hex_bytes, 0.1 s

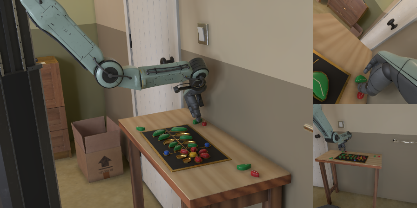R 132 544 1591, 17 98 4, -20 0 98, 23, tips 19 27 149, 20 85 150, 8 53 89, -14 49 79. Base. Camera 575, -2 29 96, 100 7 0

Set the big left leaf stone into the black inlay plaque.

7FD801827800800800CD3800800800800800800800800800800800800800800800
